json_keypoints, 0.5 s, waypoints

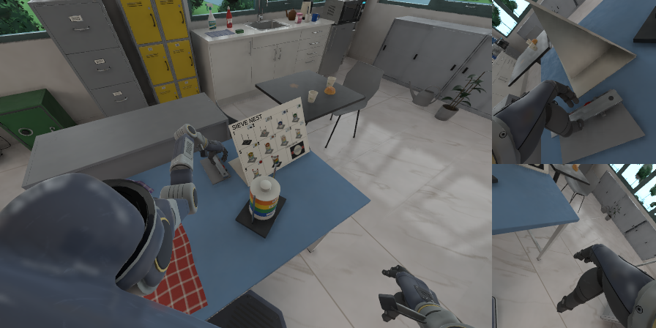R 353 -266 902, 0 1 -100, 100 0 0, 96, tips 15 -12 123, 21 102 125, 4 107 125, -12 107 122, -28 105 102. L 566 467 845, 0 0 -100, -89 46 0, 33, tips 15 -23 124, 23 -71 125, 6 -71 125, -10 -40 66, -21 -39 59. Base. Head 30 48. Camera 101 41 1511, 58 33 -75, 50 -87 0
{"right": {"points": [352.5, -266.8, 1022.2, 294.6, -266.4, 902.2, 410.6, -265.9, 902.2], "thumb": [15.1, -11.9, 123.1], "index": [20.6, 101.6, 125.5], "middle": [4.2, 106.7, 124.8], "ring": [-12.4, 107.0, 121.7], "little": [-28.2, 104.8, 101.9]}, "left": {"points": [566.1, 467.3, 965.3, 542.5, 479.6, 845.3, 589.8, 455.1, 845.3], "thumb": [14.7, -22.8, 124.3], "index": [23.4, -71.2, 125.5], "middle": [6.2, -70.9, 125.4], "ring": [-9.8, -40.0, 65.9], "little": [-21.4, -39.4, 59.5]}, "base": [0.0, 0.0, 0.000], "head": [0.522, 0.839]}

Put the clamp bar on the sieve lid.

{"right": {"points": [352.4, -267.0, 1022.2, 294.5, -266.5, 902.1, 410.5, -266.0, 902.2], "thumb": [15.0, -12.0, 123.4], "index": [20.9, 105.7, 123.4], "middle": [4.1, 106.7, 124.9], "ring": [-12.5, 107.2, 122.1], "little": [-28.2, 104.9, 101.2]}, "left": {"points": [565.1, 467.6, 966.1, 538.6, 481.4, 846.1, 591.6, 453.8, 846.1], "thumb": [15.3, -19.3, 124.3], "index": [23.4, -73.6, 125.4], "middle": [6.2, -73.9, 125.5], "ring": [-9.9, -39.9, 65.9], "little": [-21.0, -39.5, 58.9]}, "base": [0.0, -0.2, 0.000]}
